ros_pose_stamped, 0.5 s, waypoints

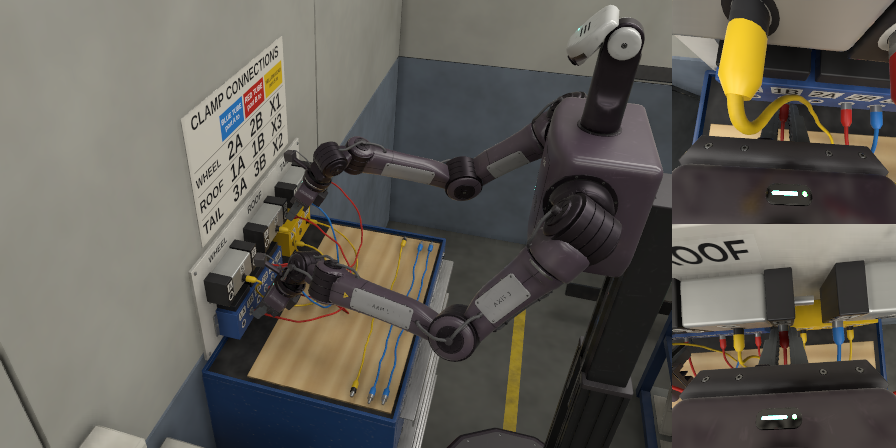R 710 -60 205, 51 -1 -86, -1 -100 0, 12. L 709 184 83, 60 0 -80, -1 -100 -1, 12. Base. Camera 233 1131 1085, 23 -78 -58, -96 -29 0
right_pose: {position: {x: 0.7096, y: -0.0597, z: 0.2055}, orientation: {x: 0.965, y: -0.005, z: 0.264, w: 0.003}}
right_gripper: {position: 0.0124}
left_pose: {position: {x: 0.7092, y: 0.1843, z: 0.0835}, orientation: {x: -0.949, y: 0.008, z: -0.315, w: 0.000}}
left_gripper: {position: 0.0123}
base: {forward: 0.0000, left: 0.0000, turn_left: 0.000}

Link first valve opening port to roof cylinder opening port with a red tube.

right_pose: {position: {x: 0.7120, y: -0.0612, z: 0.2045}, orientation: {x: 0.965, y: -0.006, z: 0.262, w: 0.006}}
right_gripper: {position: 0.0244}
left_pose: {position: {x: 0.7117, y: 0.1847, z: 0.0827}, orientation: {x: -0.950, y: 0.008, z: -0.312, w: 0.001}}
left_gripper: {position: 0.0243}
base: {forward: 0.0009, left: 0.0000, turn_left: 0.000}
